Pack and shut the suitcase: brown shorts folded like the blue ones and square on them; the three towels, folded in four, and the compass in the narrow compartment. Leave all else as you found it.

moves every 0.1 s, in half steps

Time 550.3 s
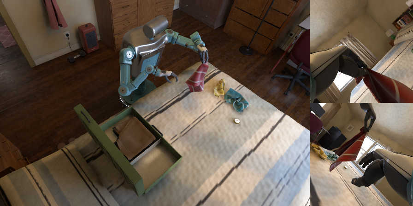C552 R560793535564574481571433479051t515514625i521580626m504580626e459818524 L612743541523577440472564571001t515466626i522450625m503450626e623773630

hold
R508498492506498502500t500497500i500503500m500503500
R519494481512496507500
R529490471516496509500
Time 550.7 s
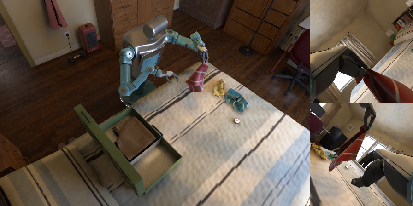C552 R562792534563576485573436477055t515512625i521582626m504582626e461816523 L612743541523577440472564571001t515466626i522450625m503450626e623773630

R534488466519494511500
R536486462521494511500
R538486460521494511500
R538488462521494511500
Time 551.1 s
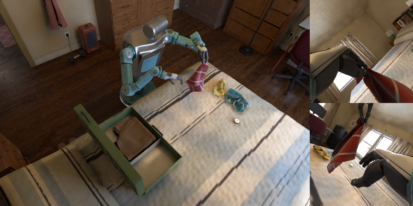C552 R568790527557582497578444472057t515511625i521583626m504583626e468809518 L612743541523577440472564571001t515466626i522450625m503450626e623773630

R538486462521492511500
R538486462521492511500
R538488460521494511500
R536488462521494511500
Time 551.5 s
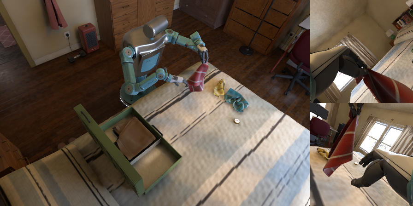C552 R576788520549586514584456469057t515511625i521583626m504583626e476802515 L612743541523577440472564571001t515466626i522450625m503450626e623773630

R536488464521494511500
R532490470518496509500
R523494475514498507500
R511496487
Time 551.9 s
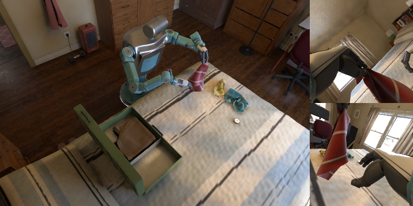C552 R583785513542586529589469466057t515511625i521583626m504583626e484796514 L612743541523577440472564571001t515466626i522450625m503450626e623773630

hold
hold
R500500500500500500500
hold
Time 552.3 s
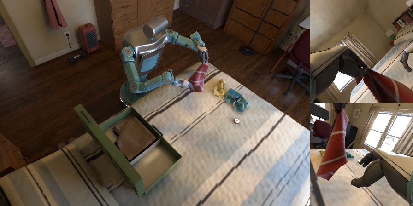C552 R583785512541586530589469466057t515511625i521583626m504583626e485795514 L612743541523577440472564571001t515466626i522450625m503450626e623773630

hold
hold
hold
hold
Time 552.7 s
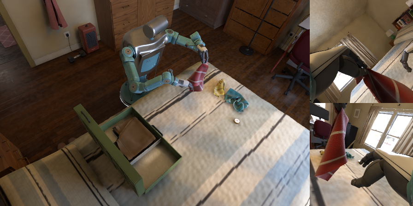C552 R584785512541586530589469466057t515511625i521583626m504583626e485795514 L612743541523577440472564571001t515466626i522450625m503450626e623773630

hold
hold
hold
hold
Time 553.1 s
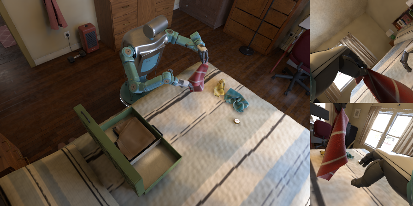C552 R584785512541586530589469466057t515511625i521583626m504583626e485795514 L612743541523577440472564571001t515466626i522450625m503450626e623773630

hold
R502500500500498500500 L500500500500502500500
R504500500500496500500 L500500500500508500500
R508500500500494500500 L502500500502514500500
R508500500502492502500 L502500500502516500500
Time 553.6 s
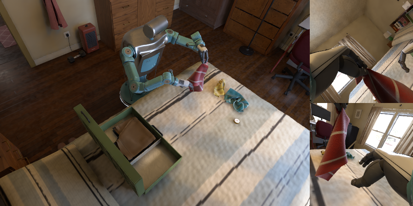C552 R584785512541586531590469468057t515511625i521583626m504583626e486795514 L612743541521577439475564573001t515466626i522450625m503450625e623774631

R508500502502492502500 L502500500502518500500
R508500502502492500500 L502500500502518500500
R510500502502492500500 L502500502502518502500
R510500500500492500500 L502500500502518502500
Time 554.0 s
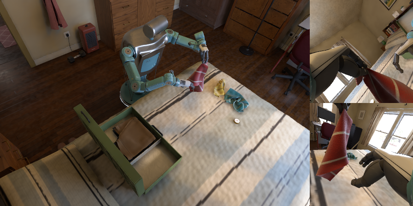C552 R586785513538586535592470474057t515511625i521583626m504583626e488793514 L612743541512578439486563577001t515466626i522450625m503450625e624775633

R508500500500492502500 L502500500502518500500
R508500500502492502500 L502500500502518500500
R508500500502492502500 L502500500500518500500
R510500500500492500500 L502500500500516500500
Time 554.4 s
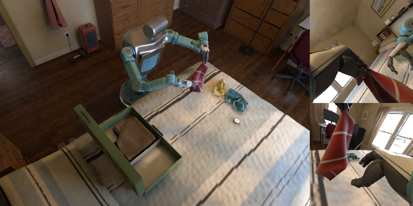C552 R588785513534586538594472479057t515511625i521583626m504583626e491791515 L612743541504579438496562579001t515466626i522450625m503450625e624775634

R510500502502492500500 L502498500502516500500e502494506
R508500502502492500500 L502498500502518500500
R508498500502492500500 L502500500502518500500
R508500500500492502500 L502502500502518500500
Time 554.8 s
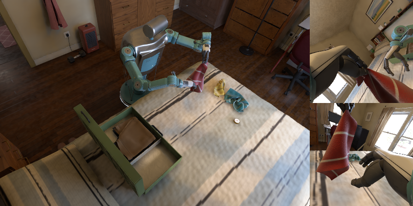C552 R589785514532586540595472484057t515511625i521583626m504583626e494789516 L612742541497579439505561579001t516466626i522450625m503450625e624774635

R510500500500492502500 L502500498502518500500
R510500502502492500500 L502498500502518500500
R508500500502492500500 L502498500502518500500
R508500500502492502500 L502500500502518500500
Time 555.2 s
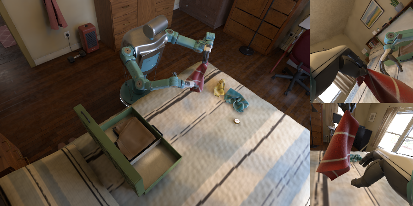C552 R591785514529585543596473490057t515511625i521583626m504583626e497787517 L612743541488580442517560579000t516466626i522450625m503450625e624774633

R510500502500494502500 L502500498502518500500
R508500502500494500500 L502500498500516500500
R506500500502494500500 L500498500500514500500
R506498500502494500500 L500498500502510500500
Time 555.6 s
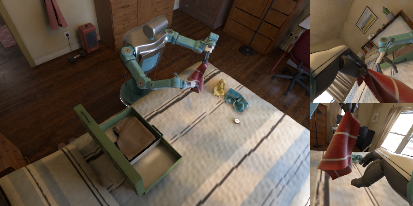C552 R593785514526585545596474495057t515511625i521583626m504583626e500784518 L612743541481581444526559576000t515466626i522451625m503451625e623773630

L500500500502506500500
hold
L500500500
hold
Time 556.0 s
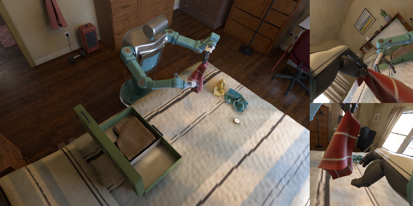C552 R593785514525585546596474496057t515511625i521583626m504583626e501784518 L612743541479581445528558576000t515466626i522451625m503451625e623772630

hold
hold
hold
R498502500
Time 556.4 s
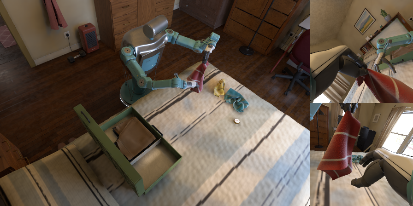C552 R593785514525585546596474496057t515511625i521583626m504583626e500784518 L612743541480581445528558576000t515466626i522451625m503451625e623772630

hold
R500500498
hold
hold
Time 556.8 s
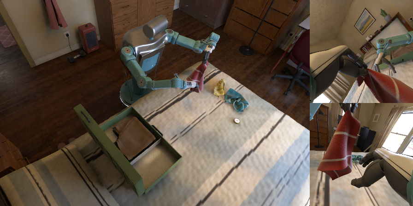C552 R593785514525585546596474496057t515511625i521583626m504583626e500784518 L612743541480581445528558576000t515466626i522451625m503451625e623772630

hold
hold
hold
hold
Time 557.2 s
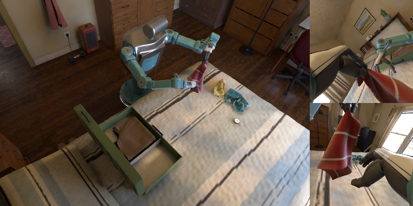C552 R593785514525585546596474496057t515511625i521583626m504583626e500784518 L612743541480581445528558576000t515466626i522451625m503451625e623772630

hold
hold
hold
hold
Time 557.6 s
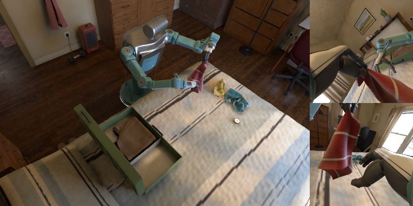C552 R593785514525585546596474496057t515511625i521583626m504583626e500784518 L612743541480581445528558576000t515466626i522451625m503451625e623772630

hold
hold
hold
hold
hold
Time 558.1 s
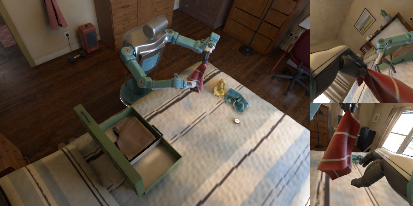C552 R593785514525585546596474496057t515511625i521583626m504583626e500784518 L612743541480581445528558576000t515466626i522451625m503451625e623772630

R500500504 L498500502500504500500
R500500506500498502500 L496500504500508500500
R502502508498496502500 L496500508500512498500
R502502510498496502500 L494500510502514498500
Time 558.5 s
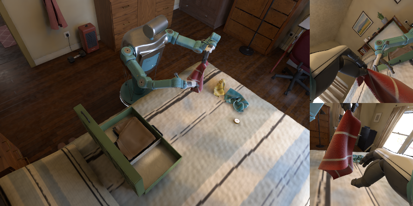C552 R593785515524586546597475498057t515511625i521583626m504583626e501783518 L611743542477581447533558574000t515466626i522451625m503451625e622772629

R501502512500496502500 L492498510502516498500
R501500512500496502500 L492498510502516498500
R501500512 L492498510502516498500
R501500512498496500500 L492500510502516498500
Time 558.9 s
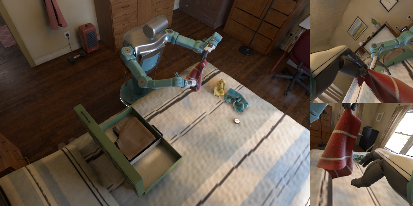C552 R593786518522586546597476500057t515511625i521583626m504583626e502783519 L609742545472583451543556571000t515466626i522451625m503451625e622771627

R501502512498496502500 L492500510504514498500
R503500512500496502500 L492500510504514498500
R501500512500496502500 L492500510502516498500
R501502512500496502500 L492498510502516498500
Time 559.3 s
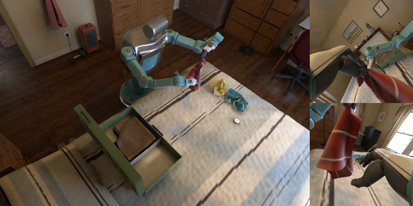C552 R594786520519587546597477503057t515511625i521583626m504583626e503783519 L607743547468584456551555567000t516466626i522451625m503451625e621769625

R501502512498496502500 L492498510502516498500
R501500512498496500500 L492500510502516498500
R501500512500496500500 L492500508502516500500
R501502512500496502500 L492500508504516498500
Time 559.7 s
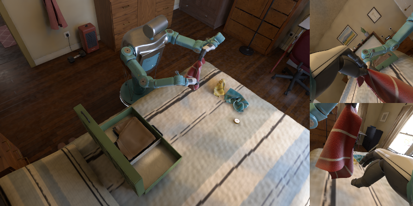C552 R594786523517587546597478506057t515511625i521583626m504583626e503783520 L605742549464585461559553561000t516466626i522451625m503451624e620767623

R501502512500496502500 L492500510504516498500
R501500512498496502500 L492500510502514498500
R501500512498496502500 L492500510502514498500
R502500510498496502500 L492498510502516498500
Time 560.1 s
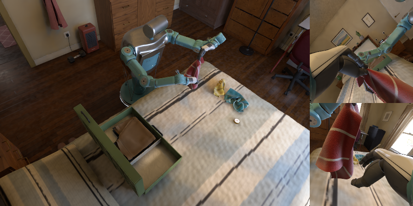C552 R594786526514588545597479509057t515511625i521583626m504583626e504783520 L604743551461586467566551555000t516466626i522451625m503452624e619765621

R500502508500496500500 L494500508502514498500
R500502506 L494500504502510500500
L498500502
R502500502
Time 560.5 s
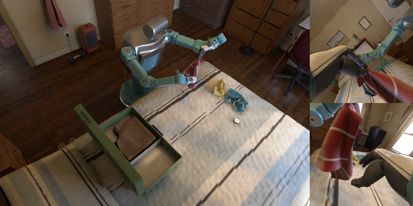C552 R594786527514588546597479511057t515511625i521583626m504583626e505783521 L603743552459586470569550551000t516466626i522452625m503452624e618764619

hold
R500500500 L500500500
hold
hold
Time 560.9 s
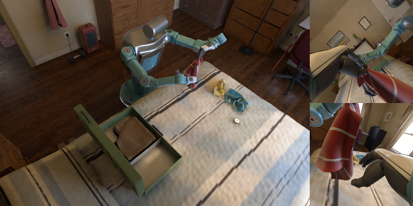C552 R594786527514588546597479511057t515511625i521583626m504583626e505783521 L603743552459586470569550551000t516466626i522452625m503452624e618764619

hold
hold
hold
hold
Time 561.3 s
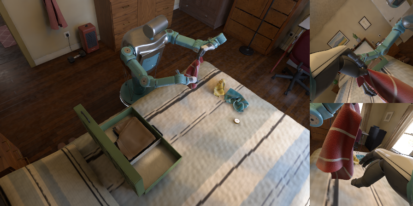C552 R594786527514588546597479511057t515511625i521583626m504583626e505783521 L603743552459586470569550551000t516466626i522452625m503452624e618764619

hold
hold
hold
hold
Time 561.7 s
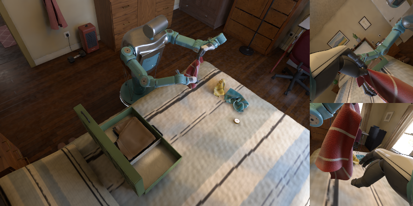C552 R594786527514588546597479511057t515511625i521583626m504583626e505783521 L603743552459586470569550551000t516466626i522452625m503452624e618764619

hold
hold
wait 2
Rt500501500m500499500
R504502504500498502500t500506500i500494500m500493500
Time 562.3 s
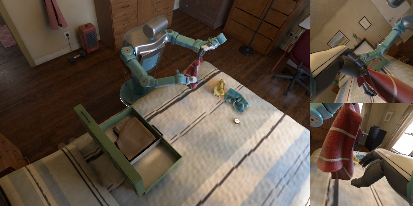C552 R594786527514588546597479511057t515511625i521583626m504583626e505783521 L603743552459586470569550551000t516466626i522452625m503452624e618764619

R508504506500496502500t500512500i500489500m500488500
R513504511500494502500t500503500i500498500m500499500
R515506513500492502500t500508499i500495499m500498499
R517506513498492502500t500502500i500496500m500497500
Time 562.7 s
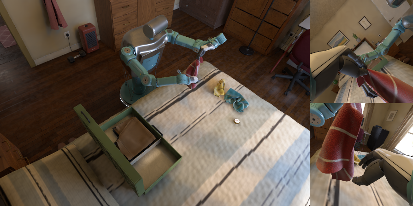C552 R597787529511588546597481515043t515519625i521576626m504577625e508781523 L603743552459586470569550551000t516466626i522452625m503452624e618764619

R517506513498492502500t500502500i500497500m500498500
R515508511500492504500t500506499i500495499m500496499
R515508513500492502500t500501500i500499500m500499500
R511506515500492502500t500505499i500496499m500498499
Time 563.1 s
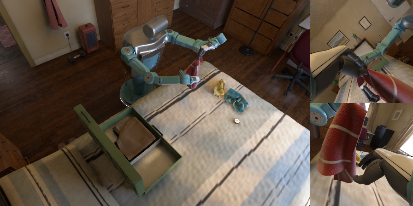C552 R600789531506588546596483521032t515524624i521570625m504572625e513777526 L603743552459586470569550551000t516466626i522452625m503452624e618764619

R507506516500494502500t500499500i500501500m500499500e506490502
R501504518500496500500m500499500e496498494
R495504518500496500500e490508492
R493504520500496500500e492512496
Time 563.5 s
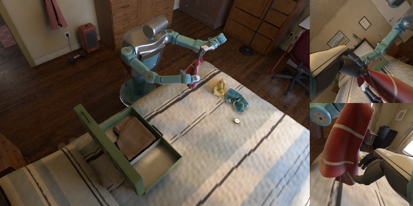C552 R600790535504589546595483525033t515523624i521571625m504571625e513776526 L603743552459586470569550551000t516466626i522452625m503452624e618764619

R493504520500496500500
R493502520500496500500
R491504520500496500500
R493504520500496500500
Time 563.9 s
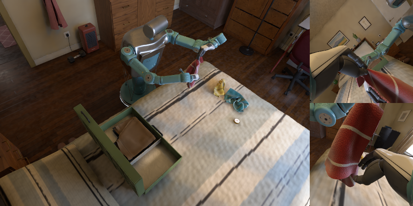C552 R599791539502589546595483528033t515523624i521571625m504571625e512779525 L603743552459586470569550551000t516466626i522452625m503452624e618764619

R493504520500496500500
R495502516
R495502512500498500500
R498502506
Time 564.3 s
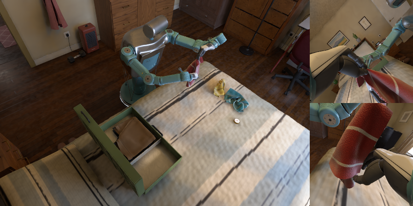C552 R598791542502589546594483529033t515523624i521571625m504571625e511781525 L603743552459586470569550551000t516466626i522452625m503452624e618764619

hold
hold
hold
hold
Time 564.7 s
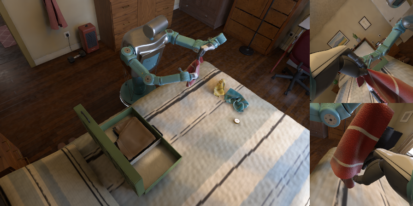C552 R597792543501589546594483530033t515523624i521571625m504571625e511782525 L603743552459586470569550551000t516466626i522452625m503452624e618764619

hold
hold
hold
hold
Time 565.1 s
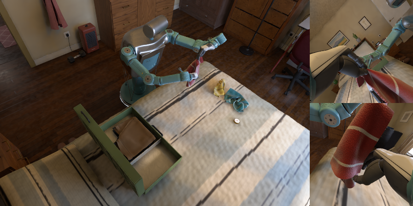C552 R597792543501589546594483530033t515523624i521571625m504571625e511781525 L603743552459586470569550551000t516466626i522452625m503452624e618764619

hold
hold
R500500502t500502500i500499500m500498500
R498500504t500504500i500497500m500496500
R498500504m500496500
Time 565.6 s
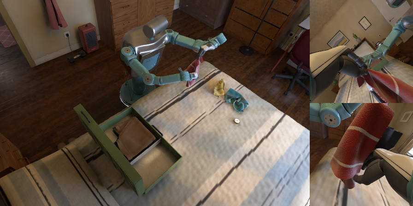C552 R597791543501589546594483530030t515525624i521570625m504569625e511782525 L603743552459586470569550551000t516466626i522452625m503452624e618764619

R498500504t500503500i500497500m500496500
Rt500503500i500497500m500496500
Rt500503500i500497500m500496500
Rt500503500i500497500m500496500
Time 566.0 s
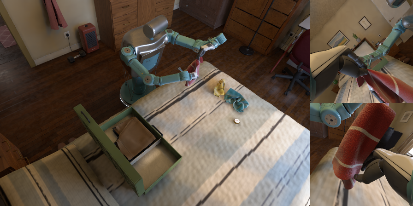C552 R597791544501589546594483530022t516529624i521566625m504564625e511782525 L603743552459586470569550551000t516466626i522452625m503452624e618764619

Rt499503500i500497500m500496500
Rt499503500i500497500m500496500
Rt500503500i500497500m500495500
Rt500503500i500497500m500495500
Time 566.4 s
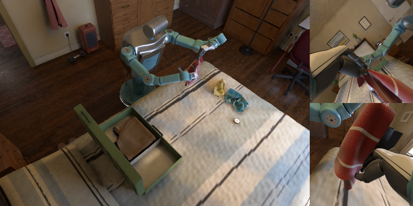C552 R597792544501589546594483530014t515532624i521563625m504559625e511782525 L603743552459586470569550551000t516466626i522452625m503452624e618764619

Rt500503500i500497500m500495500
Rt500503500i500497500m500495500
Rt500503500i500496500m500495500
Rt500504500m500495500
